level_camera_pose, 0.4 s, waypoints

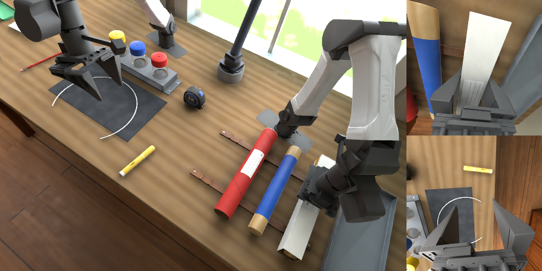R -196 450 423, 16 94 -30, -41 -21 -89, 75. L 364 607 254, 2 100 5, 84 1 -55, 44. Camera 646, 7 83 55, 100 -8 0
R451613356516594470459479411075 L591652313502600505584501445044

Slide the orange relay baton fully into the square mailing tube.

L591654313502600505584501445040
